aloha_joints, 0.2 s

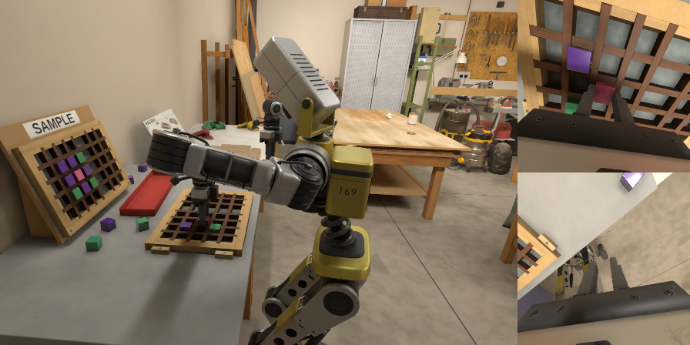R joints 93 94 -69 138 109 -106 60, 249 -331 131, -1 0 -100, -22 -97 0, 23. L joints 111 30 -113 117 -79 71 94, 359 87 38, 0 1 -100, 20 -98 -1, 31. Torso joints 356. Base. Camera -40 919 536, 24 -91 -35, -96 -27 3
[1.935, 0.517, -1.978, 2.050, -1.382, 1.243, 1.640, 0.28, 1.615, 1.636, -1.202, 2.414, 1.895, -1.847, 1.049, 0.21, 0.356, 0.000, 0.000, 0.000]

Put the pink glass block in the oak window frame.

[1.935, 0.517, -1.978, 2.050, -1.382, 1.243, 1.640, 0.39, 1.615, 1.635, -1.201, 2.414, 1.895, -1.847, 1.048, 0.21, 0.356, 0.000, 0.000, 0.000]
